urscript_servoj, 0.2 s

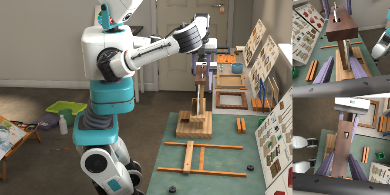R joints 114 25 -98 96 -67 75 -5, 455 -15 282, 7 25 -97, 96 -27 0, 47. L joints 70 39 -77 73 135 -73 95, 489 57 168, -24 -83 -50, -96 27 0, 50. Torso joints 346. Base. Camera 62 -1485 796, 8 92 -38, 99 -11 -4
servoj([1.9914, 0.4350, -1.7175, 1.6816, -1.1706, 1.3079, -0.0832]) # right
rq_move(161) # right
servoj([1.2178, 0.6779, -1.3480, 1.2796, 2.3583, -1.2660, 1.6527]) # left
rq_move(155) # left
set_torso([0.346])
set_base([0.000, 0.000, 0.0000])

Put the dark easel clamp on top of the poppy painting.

servoj([1.9680, 0.4391, -1.7318, 1.7004, -1.1975, 1.2805, -0.0745]) # right
rq_move(180) # right
set_base([0.000, 0.000, -0.0001])
